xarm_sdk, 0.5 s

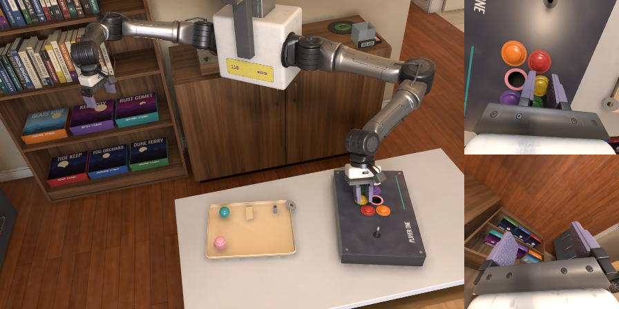R 534 -358 1088, 1 2 -100, 100 7 2, 94. L 443 574 897, 38 23 -90, 53 -85 0, 23. Base. Camera 1331 727 1860, -62 -43 -66, -50 86 -10
right.set_servo_cartesian([534.5, -358.4, 1088.4, 179.1, -1.0, 94.2])
right.set_gripper_position(850)
left.set_servo_cartesian([443.3, 574.0, 897.3, 179.8, -26.1, 31.9])
left.set_gripper_position(208)
base.move(0.0, 0.0, 0.0)

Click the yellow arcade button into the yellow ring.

right.set_servo_cartesian([533.6, -360.2, 1089.7, 179.1, -0.9, 94.2])
left.set_servo_cartesian([444.2, 574.2, 897.3, 179.9, -25.9, 31.9])
left.set_gripper_position(109)
